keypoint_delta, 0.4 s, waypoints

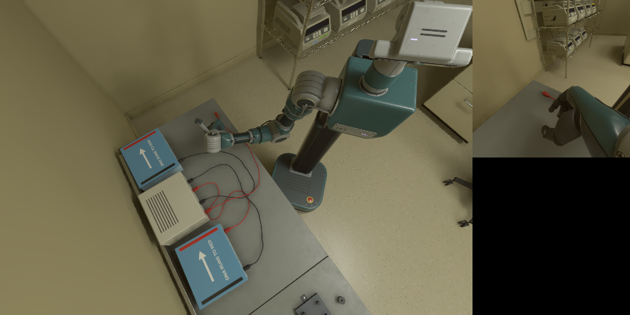R -183 995 578, -53 76 37, 65 9 76, 17, tips 14 24 124, 15 69 126, 7 44 74, -10 40 66, -22 39 60. Base. Camera 1077, -4 92 38, 100 5 0

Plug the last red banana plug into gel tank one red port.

R496512549539489573548482549t500500500i500500500m500500500r500500500l500500500 B500500500
